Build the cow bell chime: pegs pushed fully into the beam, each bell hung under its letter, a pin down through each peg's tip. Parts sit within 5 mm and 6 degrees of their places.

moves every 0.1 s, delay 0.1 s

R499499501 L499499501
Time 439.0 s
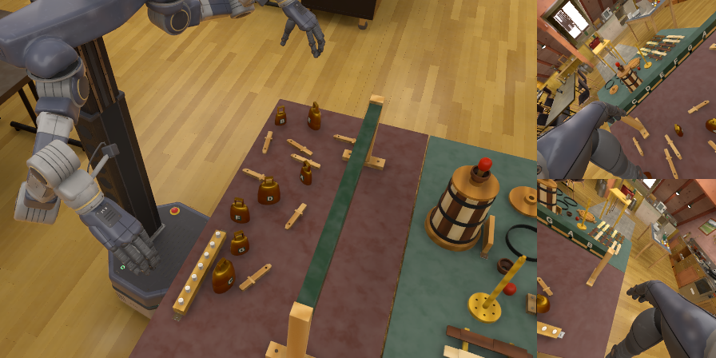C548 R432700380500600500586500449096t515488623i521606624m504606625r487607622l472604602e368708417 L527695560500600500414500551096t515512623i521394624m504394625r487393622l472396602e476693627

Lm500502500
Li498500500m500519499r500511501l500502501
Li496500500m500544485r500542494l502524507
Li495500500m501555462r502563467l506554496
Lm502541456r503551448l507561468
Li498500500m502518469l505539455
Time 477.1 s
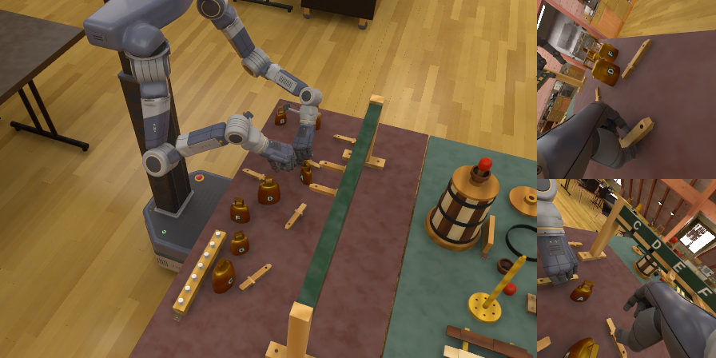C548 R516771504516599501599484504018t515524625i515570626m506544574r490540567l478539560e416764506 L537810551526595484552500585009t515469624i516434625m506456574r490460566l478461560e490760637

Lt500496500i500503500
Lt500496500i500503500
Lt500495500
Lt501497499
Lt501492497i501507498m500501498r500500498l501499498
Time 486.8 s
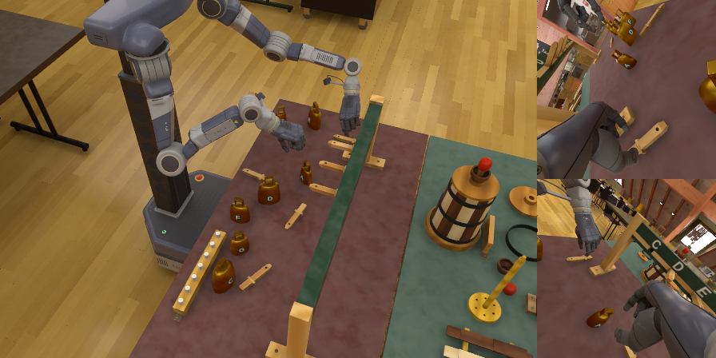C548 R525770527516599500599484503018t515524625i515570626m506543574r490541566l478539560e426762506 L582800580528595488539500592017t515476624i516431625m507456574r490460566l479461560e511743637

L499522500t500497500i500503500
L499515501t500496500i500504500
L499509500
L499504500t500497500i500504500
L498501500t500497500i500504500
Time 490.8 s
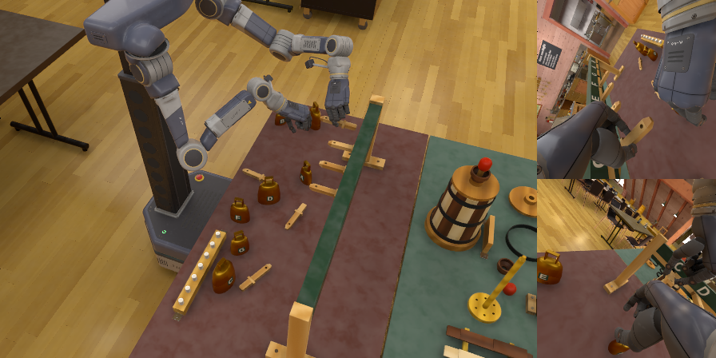C548 R531770551516599500599484504018t515524625i515570626m506543574r490541566l478539560e441759507 L560749537529595489535500594006t516468625i516439626m507456568r490458560l478460554e517732622

R516490493 L506502495499501496500
R518489492 L507501495499500497500
R515492494 L505499497
R513495495 L504499499
R511496496 L503498499
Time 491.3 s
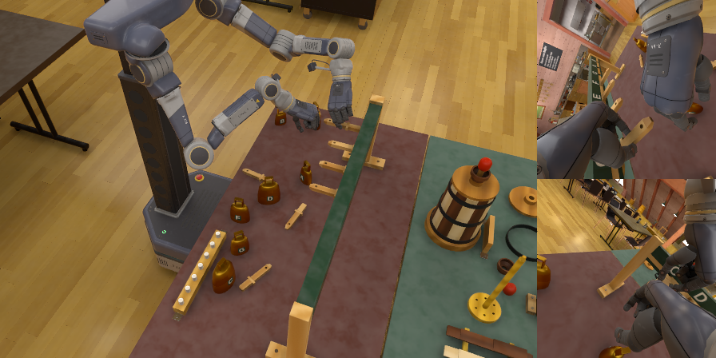C548 R539767548515599500599485504018t515524625i515570626m506543574r490541566l478539560e448754505 L564750535532594487536500593006t516468625i516439626m507456568r490458560l478460554e517731621

R509498496500501499500 L503499499
R508499496 L503499499
R505499497 L501499499
hold
hold
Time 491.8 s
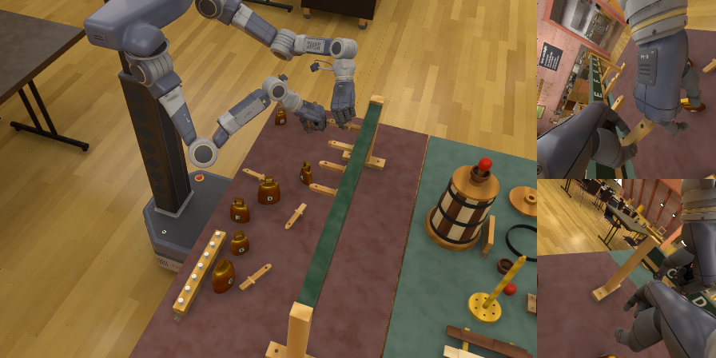C548 R544766546516599500599484503018t515524625i515570626m506543574r490541566l478539560e450753504 L565750535532594487536500593006t516469625i516439626m507456568r490458560l478460554e517730620

hold
R503500498 L500500500
R508500495 L501500500
R511501494 L502499500
R515501490m500501501 L503499499t500496499i500503499
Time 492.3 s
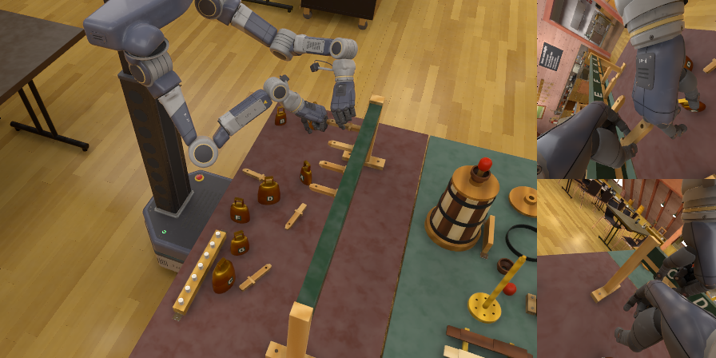C548 R545766545517599500599483504017t515524625i515570626m506542573r490540566l478539560e451752504 L566750535532594487536500593006t516468625i516439626m507456568r490458560l478460554e518729619

R518501488 L503500499t500499500i500502500
R521500487r500500501e513487494 L504500498t501501500i500499500
R521499487 L504500498t501503500i500499500
R520499487m500502502 L503497499t501504500i500497499
R519500486 L501490500t500505500i500496500
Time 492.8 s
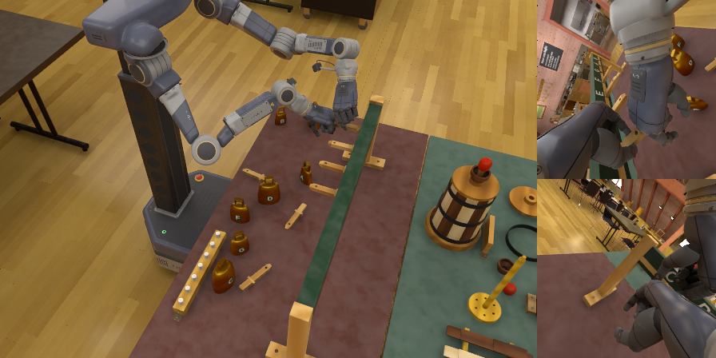C548 R553767542518598500598482504017t515524625i515570626m506542572r490540566l478539560e455749503 L567749534532594487536500593010t516471625i516437626m507456568r490458560l478460554e518727618

R517501485501501503500m500503502r500501501 L500483500t500506500i500492500m500500502r500500502l500500502
R517502484m500504504 L502481499t499504500i499494500r500502503l501502503e506488500
R515501485m500505505 L505482498r500501505l500501504
R506500493m500505506 L506487498m499500502r500501503
R496499501 L504493498m499500502r500500502l500500502
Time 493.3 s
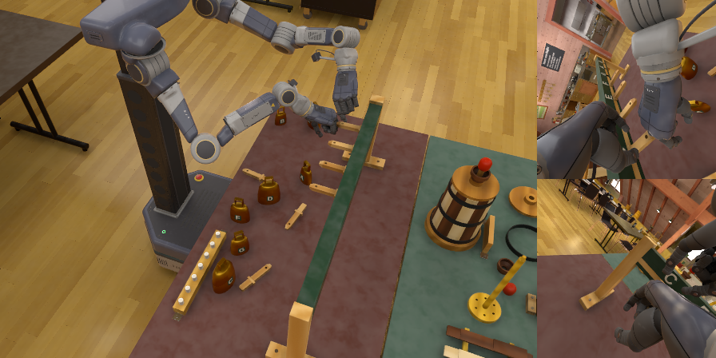C548 R554766542521598499598479505017t515524625i515570626m506542571r490539565l478539560e455749503 L566739535533594487536500593019t515476625i515430626m507456570r490460564l479461558e520723618

R485499506r500502502 L502497498i500501500m500500502r500500501
R478497508m499503503 Lm500500502
R480496507m500500501r499500500 Lm500500502
Rm500499499r500499499 Lm500500502
R497499502 L498499502m500500502
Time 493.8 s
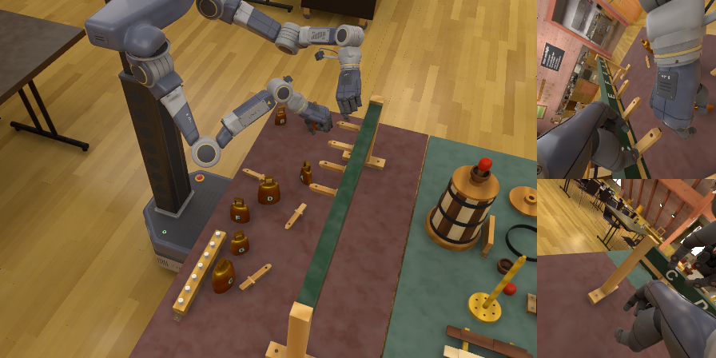C548 R547766544516599500599484503019t515524625i515570626m506546577r490541567l478539560e453752504 L568738534532594487536500593019t515477625i515430626m506456573r490460566l479461559e521722618

Rm500499499
Rm500499499
Rm500499499
Rm500499499
Rm500499499 L498498500
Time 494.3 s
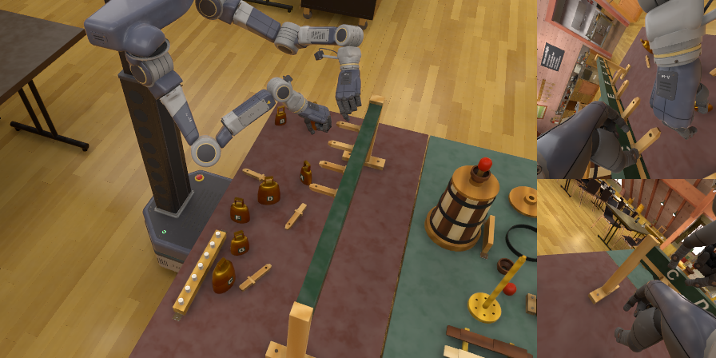C548 R547766544516599500599484503018t515524625i515570626m506544575r490540566l479539560e453751504 L568738534532594487536500593018t515477625i515430626m506457574r490460566l479461559e521722618

hold
hold
hold
R491502501500501500500 L495498502
R481505500500502501500e488507499 L491496504
R468511497500504502500e476514501 L490495506
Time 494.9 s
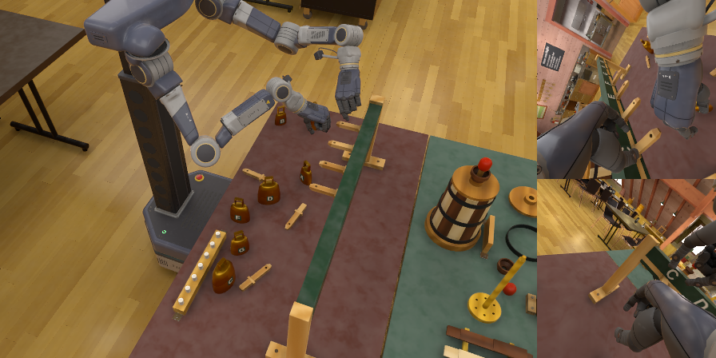C548 R545767545515599500599485502018t515524625i515570626m506544574r490540566l479539560e450753504 L567737534532594487536500593018t515477625i515430626m506457574r490460566l479461559e521722618

R458515494500507502500e465520507 L492494506
R452511492500508503500 L495496504
R453503491500507503500 L497498502
R463498494500504502500
R476496497500502502500
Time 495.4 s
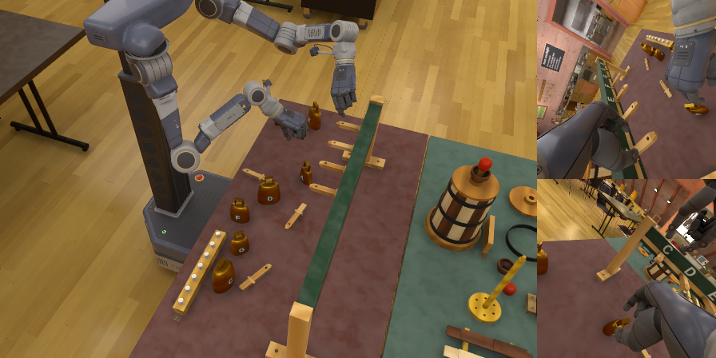C548 R524771541512599499599488491018t515524625i515570626m506544574r490540566l479539560e433762509 L564736536532594487536500593018t515477625i515430626m506457574r490460566l479461559e521723620

R488497499
hold
hold
hold
hold
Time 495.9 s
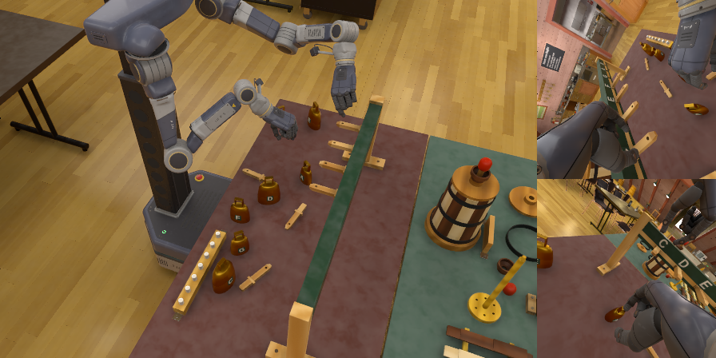C548 R518771540510600499599490489018t515524625i515570626m506544574r490540566l479539560e429764511 L564736536532594487536500593018t515477625i515430626m506457574r490460566l479461559e521723620

B500496500
B500488500
B500478500
B500470500
B500462500
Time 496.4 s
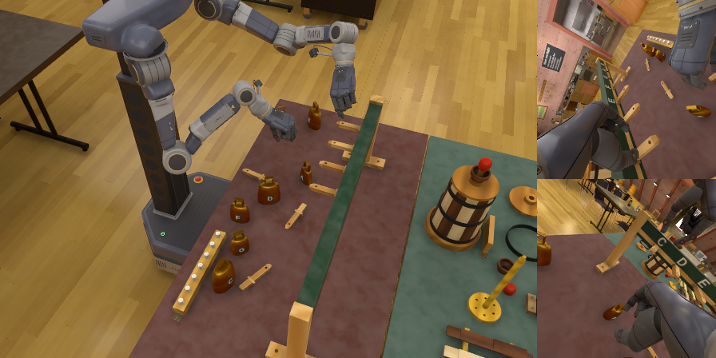C548 R517770537510600499599490490018t515524625i515570626m506544574r490540566l479539560e427764507 L563736533532594487536501593018t515477625i515430626m506457574r490460566l479461559e519723615

B500455500
B500449500
B500444500
B500440500
B500436500
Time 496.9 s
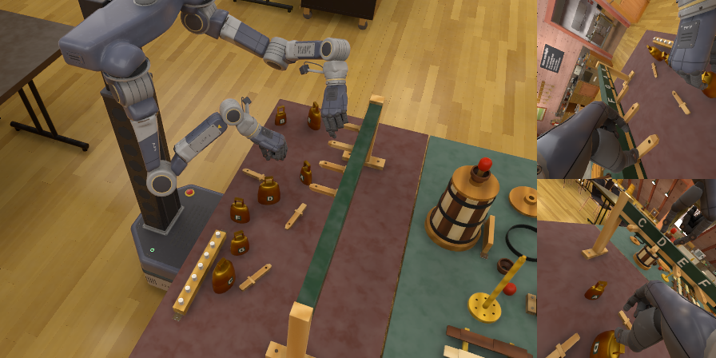C548 R507770513510600499599490489018t515524625i515570626m506544574r490540566l479539560e418764483 L554736508532594487536501593018t515477625i515430626m506457574r490460566l479461559e510723592

B500434500
B500433500
B499433500
B499433500
B500436500
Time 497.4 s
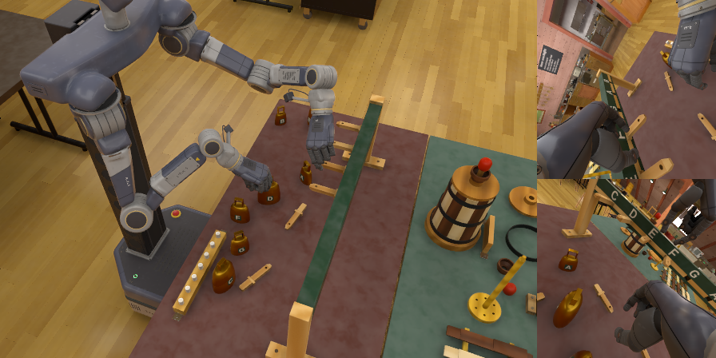C548 R494771479510600499599490489018t515524625i515570626m506544574r490540566l479539560e405764449 L541736474532594487536500593018t515477625i515430626m506457574r490460566l479461559e497723558

B500440500
B500444500
B500449500
B500456500
B500463500
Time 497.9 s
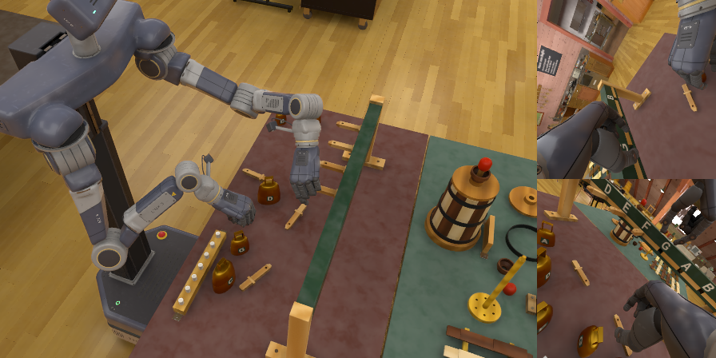C548 R483771448510600500599490489018t515524625i515570626m506544574r490540566l479539560e394764419 L529736444532594488536500593018t515477625i515430626m506457574r490460566l479461559e485723528

B500471500
B500479500
B500488500
hold
hold
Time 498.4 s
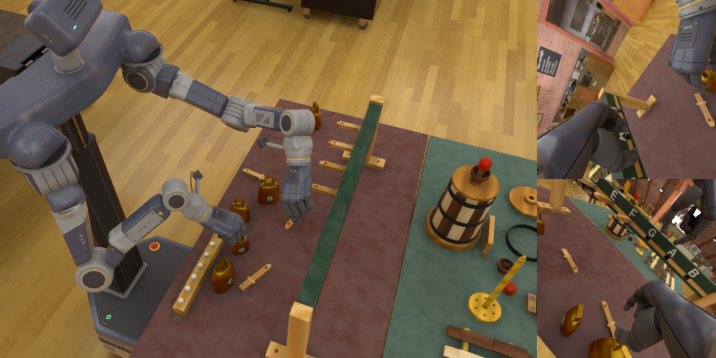C548 R477771435510599500599490489018t515524625i515570626m506544574r490540566l479539560e389764406 L524736430532594488536500593018t515477625i515430626m506457574r490460566l479461559e480723515

L497503509 B500500500
L494507516500501500500
L489513526
L485517535500502500500
L484520543500502501500
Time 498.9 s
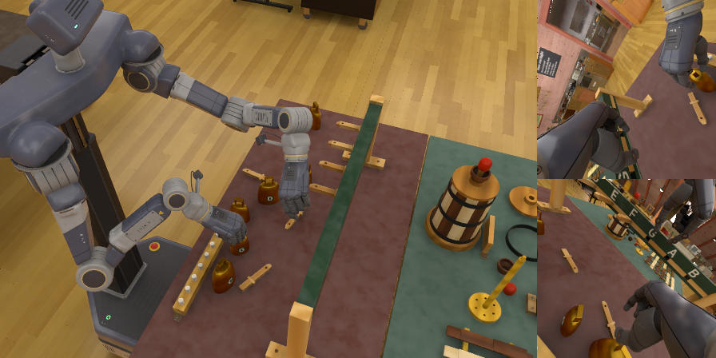C548 R478771435510600499599490489018t515524625i515570626m506544574r490540566l479539560e389764406 L521740439532594487537500593018t515477625i515430626m506457574r490460566l479461559e477732523

L484521546501502501500
L483521547501503501500
L482521546
L483521545501502501500
L483521545501503501500
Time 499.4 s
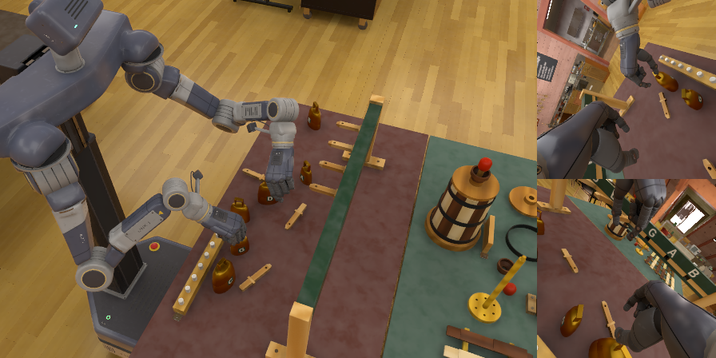C548 R478770435510600499599490489018t515524625i515570626m506544574r490540566l479539560e389764406 L513750461531594486540500591018t515477625i515430626m506457574r490460566l479461559e468744537

L483521546501503501500
L484522546501502501500e471518522
L484522545501502501500
L485522545501503501500
L485523545501503501500
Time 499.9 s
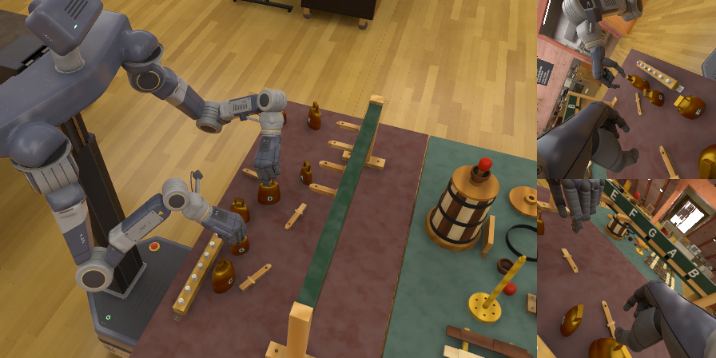C548 R478770435510600499599490489018t515524625i515570626m506544574r490540566l479539560e389764406 L504763489529594485545500589018t515477625i515430626m506457574r490460566l479461559e448758550

L486524545501502501500
L487524544501502501500
L487525544501502501500e474505513
L488526544501502501500e475500521
L489527544e476497524
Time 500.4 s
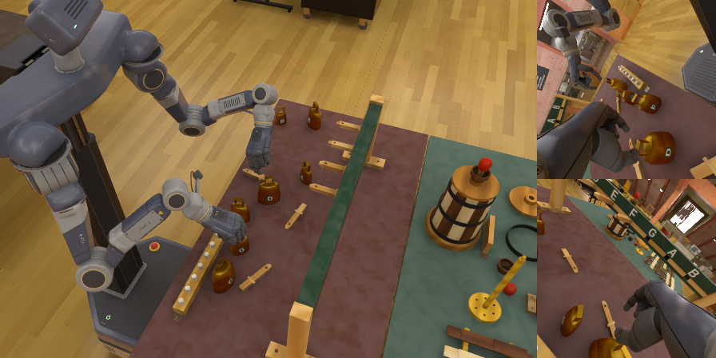C548 R478770435510600499599490489018t515524625i515570626m506544574r490540566l479539560e389764406 L497776511528595485548500588018t515477625i515430626m506457574r490460566l479461559e435762553

L490528541501501500500e478496522
L491527536e481498513
L494523525
L496517514
L498508506
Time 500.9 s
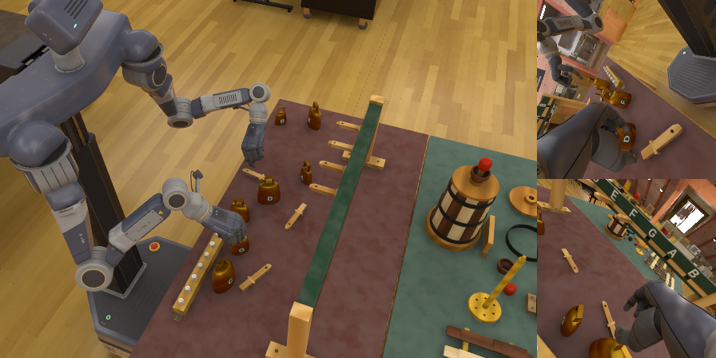C548 R478770435510600499599490489018t515524625i515570626m506544574r490540566l479539560e389764406 L492791531527595485550500587018t515477625i515430626m506457574r490460566l479461559e423762561

hold
L499499500500500500500
hold
L499500500
L499506500
L499513499
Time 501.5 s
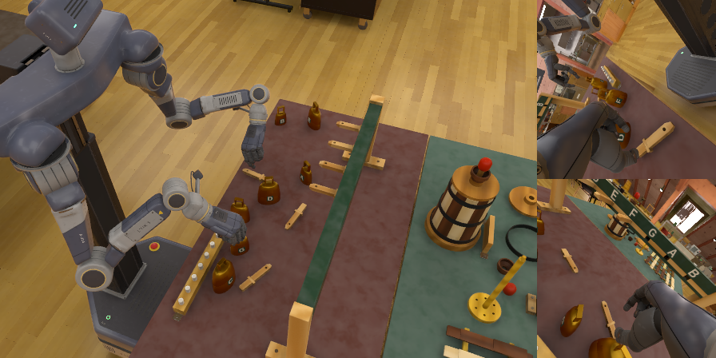C548 R478770435510600499599490489018t515524625i515570626m506544574r490540566l479539560e389764406 L492794532527595485550500587018t515477625i515430626m506457574r490460566l479461559e422762561

L498522499
L498528500
L498528500
L499523500t500495500i500505500
L499515500t500494500i500506500
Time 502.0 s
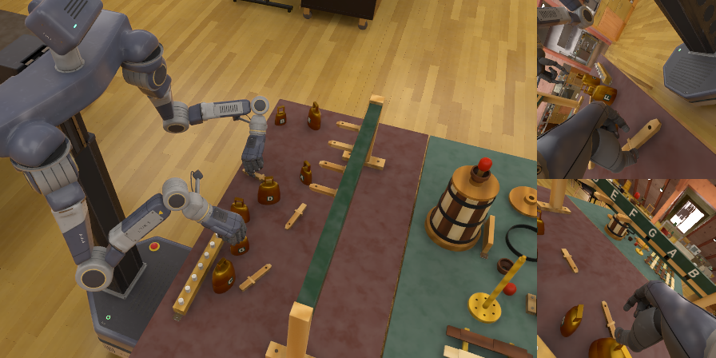C548 R478770435510600499599490489018t515524625i515570626m506544574r490540566l479539560e389764406 L492807532527595485550500587017t515476625i515431626m506457574r490460566l479461559e420764557

L499509500t500494500i500506500
L499504500t500495500i501507500
L499502500t500495500i501506500
Lt500495500i501507500
Lt500496499i500505499
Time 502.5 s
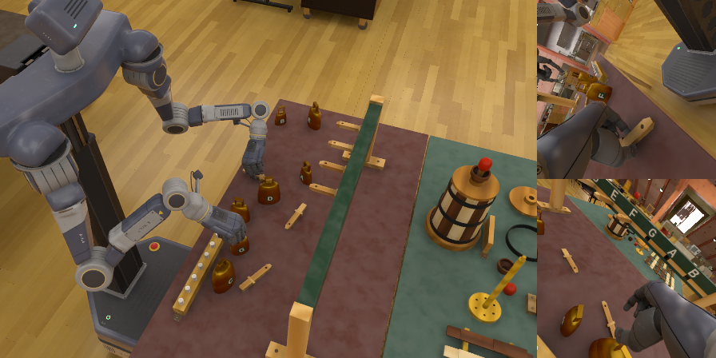C548 R478770435510600499599490489018t515524625i515570626m506544574r490540566l479539560e389764406 L492810532527595485550500587006t515469625i516439626m506456574r490460566l479461559e420764557

Lt501491497i502510497m500500498r500500499l500500499
Lt501486495i502514494m500500497r500500497l501500497
L499499500m500500497
L499493500t501488496i502512495m500500497r500500497l501499497
L499485499t501492498i501507498m500500497r500500497l501499498
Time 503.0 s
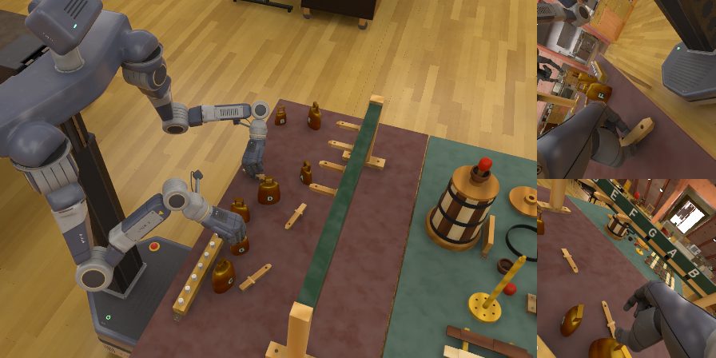C548 R478771435510600499599490489018t515524625i515570626m506544574r490540566l479539560e389764406 L492809532527595485550500587005t515468624i516440625m506456571r491460562l479461556e420764557

L502475496t501496499i501504499m500500497l500500498
L504466492500499500500m500500497r499499498l500500498e509495511
L508458487l499499499
L511454483500499500500t500495499l500499500
L513452479500498500500
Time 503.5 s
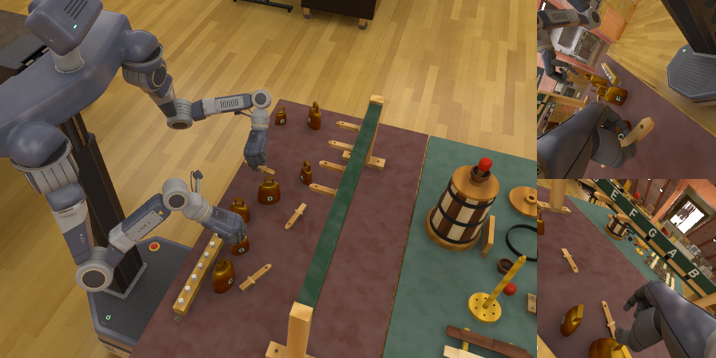C548 R478770435510600499599490489018t515524625i515570626m506544574r490540566l479539560e389764406 L495793528527595485549500587006t516469624i516440626m507456567r490459560l478460554e424762561

L513453477
L513454475499498500500t500493498i500506498
L513455474t501493498i501507498m500500499r500499499l500500499
L513456472500498499500t501492498i501508498e535480506
L513458469t501491498m500499498r500499498l500499498e536478503
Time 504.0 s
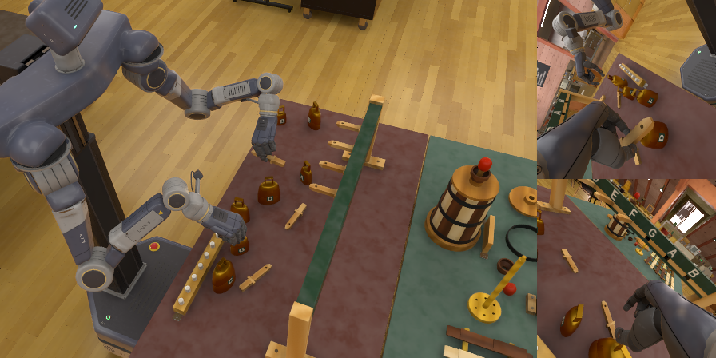C548 R478770435510600499599490489018t515524625i515570626m506544574r490540566l479539560e389764406 L503768515527595486546500589006t515468624i516440626m507456567r490459559l478459554e440755565

L512461466499498500500i501509497m500499497r500499498e536478497
L511463463r500499498l500499498
L510466461500499500500m500500498r500499498
L509470457500498499500t501492498i501507498
L507475454t501495499i501504499m500500501r500500501l501501501
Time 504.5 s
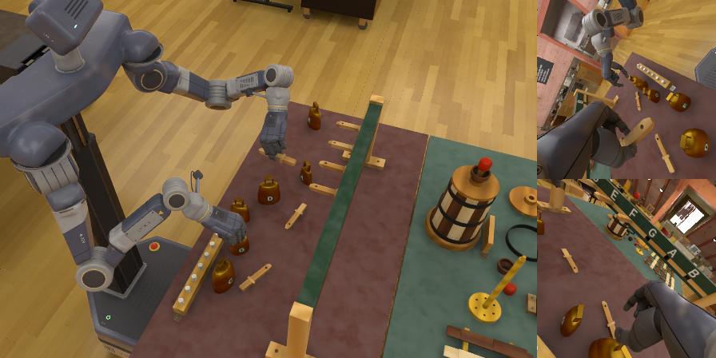C548 R478770435510600499599490489018t515524625i515570626m506544574r490540566l479539560e389764406 L510746493528595487543500590006t515469625i516440625m507455563r490457556l478458551e463741561

L506480451500498499500t501494498i501505498m500501502r500501502
L504486449t501493498i501506498
L502492448499499500500t500494498l500500501e520485472
L500498447499498500500t501493498
L499502447i501508498
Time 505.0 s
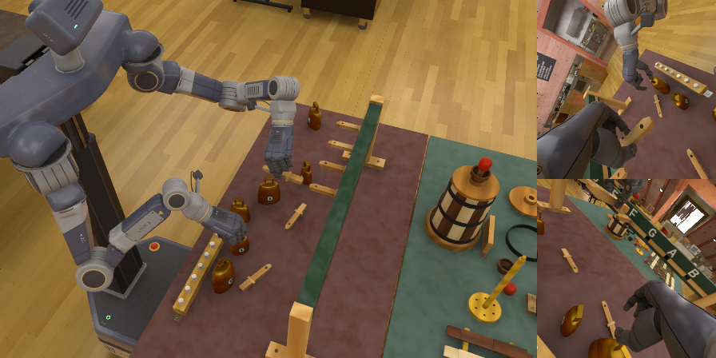C548 R478770435510600499599490489018t515524625i515570626m506544574r490540566l479539560e389764406 L513740468528595488541500591006t515468624i516440625m507456565r490458558l478459553e474733549

L498506448500499499500t501492498m500499499r500500499l500500499
L498510448500498499500i501509498r500499498
R504499500500498499500 L499513448t500491498m500499498l500499499
R509499500500496498500 L499514449499498499500i501509497e504493467
R515500499500494497500 L502515452l501499499
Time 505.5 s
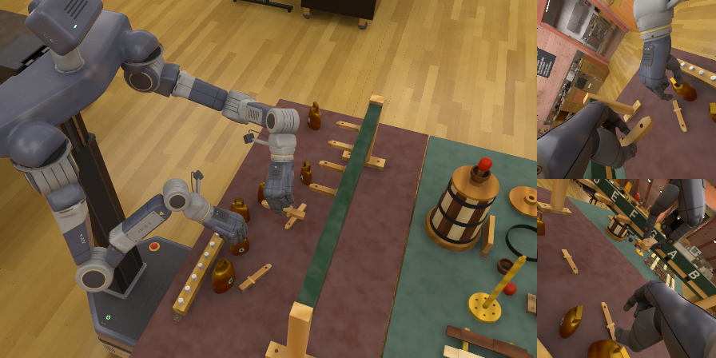C548 R480770435511599499599489492018t515524625i515570626m506544574r490540566l479539560e389763405 L512745436528595489537500593006t515468624i515440626m507455563r490457557l478458552e479728526

R519500499500492497500 L505513456
R517499500500492497500 L508508468499499499500
R512499500500494497500 L510503482
L506500494t501493498i501507498
R500499501 L501499500500500500500t501495499i501505499m500501501r500500501l500501501
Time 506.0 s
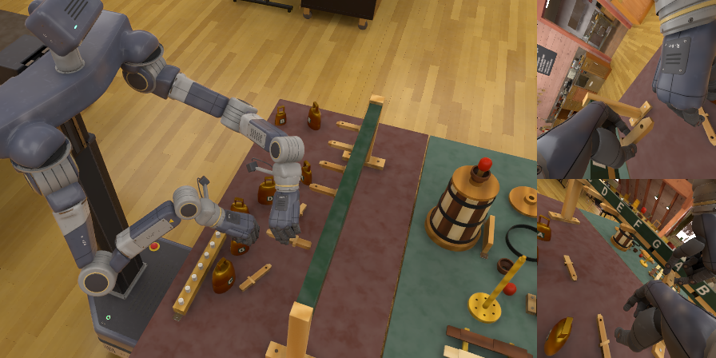C548 R488770434515599501599485504018t515524625i515570626m506544574r490540566l479539560e393761401 L516749421529595489536500593006t515468624i516440625m507455563r490457556l478458551e480724514

Lt501496499i501504499m500501503r500501502l500501502
Lr500501503l500501503
R501499500 L500500500m500500503
R507495497 L504501499499500498500
R514491495 L507502498498500497500
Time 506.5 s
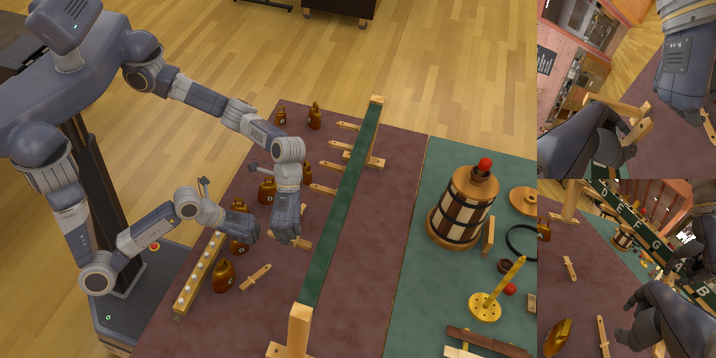C548 R488770434516599501599484503018t515524625i515570626m506544574r490540566l479539560e393761401 L516749421529595489536500593006t516469625i516439626m507456567r490458559l478459554e480724514

R515491495 L506502498498500498500
R513493495 L504500499
R512495496 L503499499
R511496496 L503499499
R510497496 L503499498
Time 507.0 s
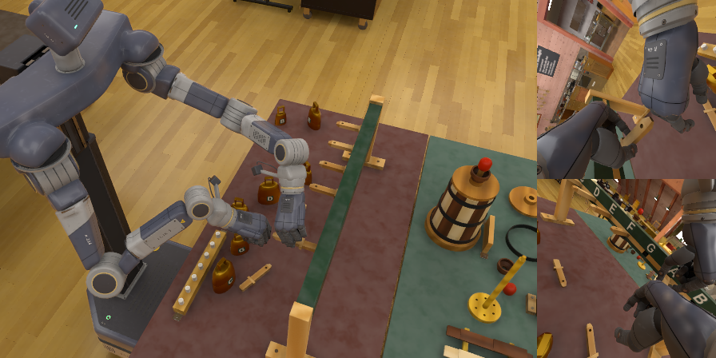C548 R497766431515599501599485503018t515524625i515570626m506544574r490540566l479539560e401756397 L520750419531594487536501593006t516469625i516439626m507456567r490458560l478459554e480723513

R509498496 L503499499
L502499500
hold
hold
Lt499494498i500506498
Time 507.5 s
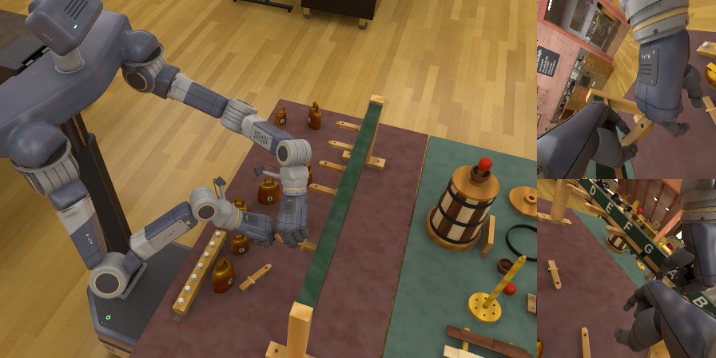C548 R499766430516599501599484503018t515524625i515570626m506544574r490540566l479539560e403755396 L521750419531594487536501593006t516469625i516439626m507456567r490458560l478459554e480723512

R501500500 Lt499493498i500508498m500500499
R504500498 Lt500492498i501508498m500500498r500500499l501500499
R508500496 L501499501t500491498i502509498m500500497r500499498l500500498
R510501494e507493494 L502500500r500499497l500499498
R514501490 L503500499t500494498i501507498r500500498l500500499
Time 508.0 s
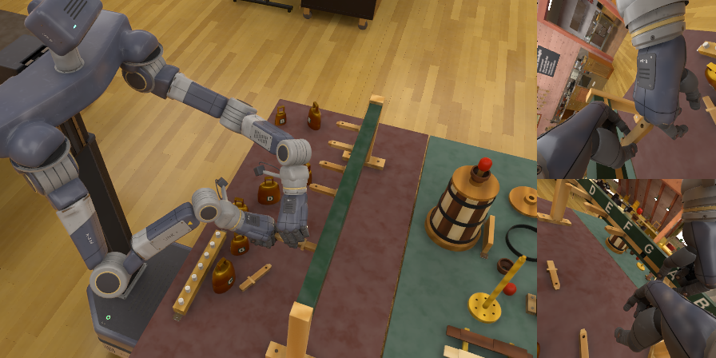C548 R501766430516599501599484504017t515524625i515570626m506543573r491539565l479539560e404754396 L521750419532594487536501593006t516468624i516440626m507456564r490457558l478459552e480722511

R519501487 L505500498t500498499i500502499m500500501r500501501l500500501
R522501485 L505501498t501501500i499500500
R522501486r499501502 L504500498t501503500i499498500
R521500487 L503497499t501504500i500498499
R519500486m500502503r499502502 L501490500t500505500i500497499
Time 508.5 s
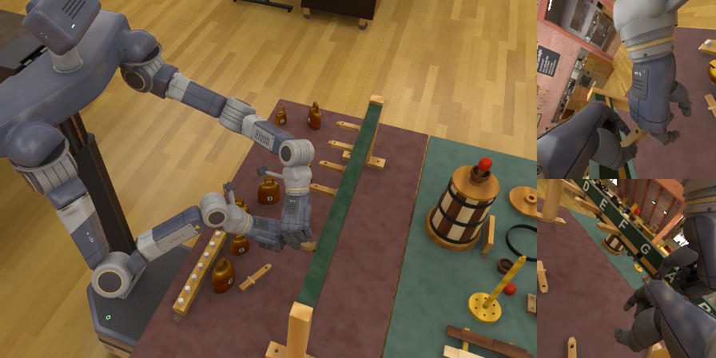C548 R508767426518598500598482504017t515524625i515570626m506542572r490539565l479539560e408751395 L523749418531594487536501593010t516471624i515437626m507456565r490458559l478459553e480721510

R517501486r499502502 L500484500t500506500i500492499m500501503r500501503l501502503
R516501485 L501480500t499504500m499501505r500501505l501501504
R514501487r499502503 L504481498i500496500m499500504l500500503
R506501494 L505487498m500500505r500500504l500500503
R495499501m501505505r499503504 L505493498m500501503
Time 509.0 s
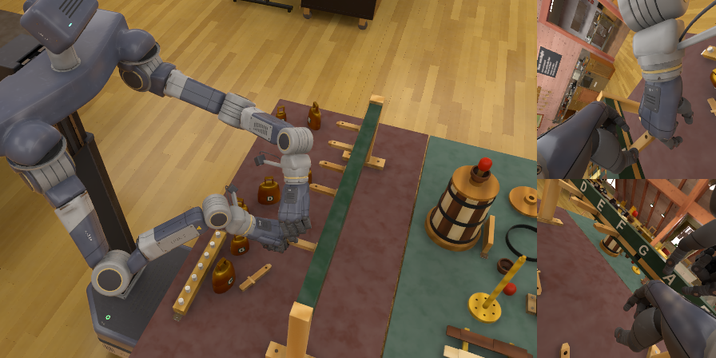C548 R510767426521598499598479504017t515524625i515570626m506542572r490539565l478539560e408751395 L522739419532594487536501593018t515476624i515430625m506456570r490459563l478460557e481717509

R485498506m501504504 L503497499m500500503
R477497509r500502502 Lm500500502
R480496509r501500500e496501498 Lr500501501l501501501
Rm500499499r501498498
hold
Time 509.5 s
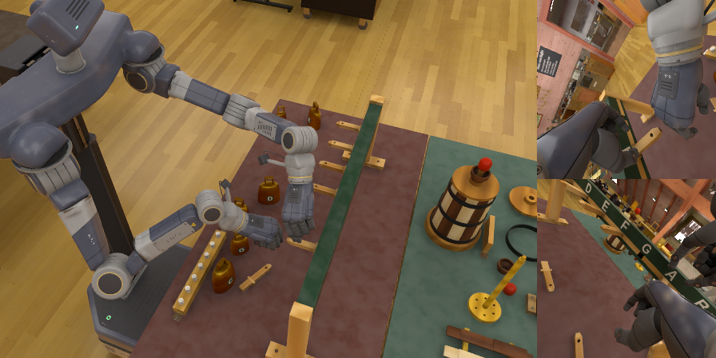C548 R503766429517599501599483503019t515524625i515570626m507546577r490542568l478539560e405754395 L524738418531594487536501593018t515476624i515430625m506457574r490460566l479461559e482715509

Rr500499499
Rm500499499r500500499
hold
R495501499m500499499 L495498505e502499506
R491503495 L489497511500498499500
